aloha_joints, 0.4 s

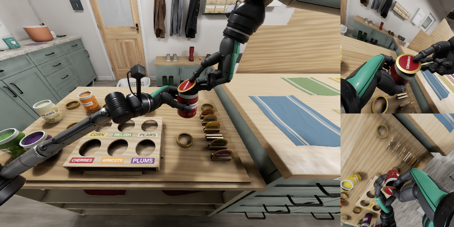R joints 131 45 -99 95 123 -87 143, 510 -77 271, 1 82 -58, -4 -57 -82, 1, tips 16 37 124, 24 52 126, 6 53 125, -10 43 56, -22 42 51. L joints 59 43 -52 123 44 -39 99, 509 -57 199, 0 -93 -36, -100 0 -1, 65, tips 15 -9 124, 21 -88 125, 3 -89 125, -13 -87 122, -28 -83 109. Torso joints 182. Base. Head 0 30. Camera 180 0 433, 75 0 -67, 0 -100 0
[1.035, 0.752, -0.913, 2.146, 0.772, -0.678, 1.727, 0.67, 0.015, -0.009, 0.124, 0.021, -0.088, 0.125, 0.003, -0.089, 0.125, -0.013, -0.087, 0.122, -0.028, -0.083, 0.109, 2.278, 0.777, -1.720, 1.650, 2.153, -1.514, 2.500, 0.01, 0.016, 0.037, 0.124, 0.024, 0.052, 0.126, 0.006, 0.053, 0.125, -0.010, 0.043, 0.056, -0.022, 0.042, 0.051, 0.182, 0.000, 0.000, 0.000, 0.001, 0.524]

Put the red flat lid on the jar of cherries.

[1.035, 0.753, -0.912, 2.148, 0.773, -0.678, 1.728, 0.52, 0.019, -0.053, 0.112, 0.020, -0.063, 0.122, 0.004, -0.074, 0.123, -0.012, -0.081, 0.122, -0.028, -0.083, 0.109, 2.275, 0.783, -1.721, 1.654, 2.149, -1.512, 2.498, 0.08, 0.016, 0.033, 0.124, 0.024, 0.055, 0.126, 0.006, 0.057, 0.125, -0.010, 0.042, 0.056, -0.022, 0.042, 0.051, 0.182, 0.000, 0.000, 0.000, 0.002, 0.524]
